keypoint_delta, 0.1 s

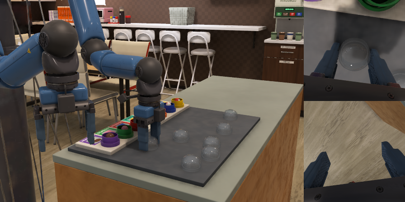R -189 287 702, 0 100 0, 93 0 38, 94. L -9 400 959, 0 100 0, 55 0 84, 52. Base. Camera 1226, 0 27 96, 100 1 0

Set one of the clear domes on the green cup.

R500500500 L498488502499501495504501503
